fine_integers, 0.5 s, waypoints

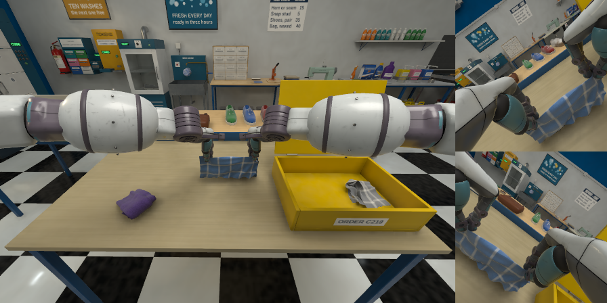R 850 -111 136, 18 -1 -98, 98 10 18, 0, tips 22 45 154, 33 61 154, 11 62 155. L 848 82 133, 18 0 -98, -98 9 -17, 0, tips 21 -44 155, 33 -59 154, 10 -62 155. Base. Head 0 32. Camera 246 0 520, 85 0 -52, 0 -100 0
84981,-11096,13599,20113,22177,1764,0,2184,4525,15394,3290,6075,15432,1104,6179,15511,84783,8225,13268,-20331,22186,-1842,0,2054,-4432,15485,3278,-5869,15361,984,-6184,15517,0,0,0,-15,5500

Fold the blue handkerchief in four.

78629,-11142,8090,19691,21696,2562,0,2398,7147,14416,3040,4960,14994,751,4981,14890,78447,8251,7826,-19901,21697,-2624,0,2371,-7549,14296,2984,-4876,14932,735,-4970,14860,4,-3,-1,-25,5499
